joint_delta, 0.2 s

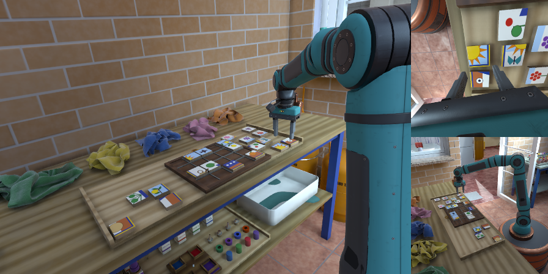R joints 36 8 101 0 72 40, 598 -385 67, 0 1 -100, 97 25 0, 58. Camera -20 380 457, 79 -49 -37, -55 -83 -9

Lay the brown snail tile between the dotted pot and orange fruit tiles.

R524526482493492588500
